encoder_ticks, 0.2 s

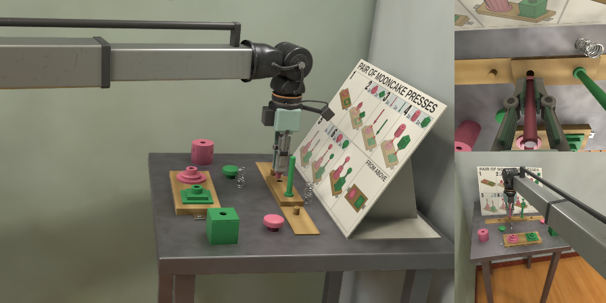R joints -14 89 262 262 0 -89 15, 1004 246 56, 0 1 -100, 0 -100 -1, 10. Torso joints 624. Camera 664 -943 512, 17 93 -33, 98 -16 7
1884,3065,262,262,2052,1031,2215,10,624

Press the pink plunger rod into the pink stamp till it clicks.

1877,3084,246,246,2052,1012,2222,0,624
